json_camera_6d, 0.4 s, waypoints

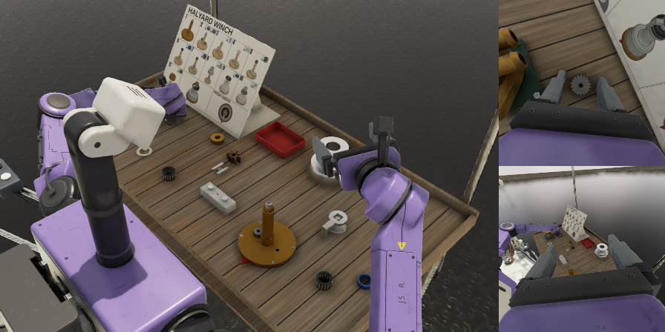R 170 -48 950, -19 -49 85, 97 -24 8, 94. L -257 -159 1760, -13 18 98, 98 -13 16, 59. Base. Camera 1070, 1 -75 -66
{"right": {"position": [0.170, -0.048, 0.950], "rotation": [-0.160, -0.839, -0.520, 0.968, -0.237, 0.084], "gripper": 0.094}, "left": {"position": [-0.257, -0.159, 1.760], "rotation": [-0.150, -0.976, 0.155, 0.979, -0.126, 0.157], "gripper": 0.059}, "base": [0.000, 0.000, 0.000]}

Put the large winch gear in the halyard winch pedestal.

{"right": {"position": [0.170, -0.047, 0.950], "rotation": [-0.160, -0.839, -0.520, 0.968, -0.237, 0.085], "gripper": 0.094}, "left": {"position": [-0.257, -0.159, 1.760], "rotation": [-0.150, -0.976, 0.155, 0.980, -0.126, 0.156], "gripper": 0.026}, "base": [0.000, 0.000, 0.000]}
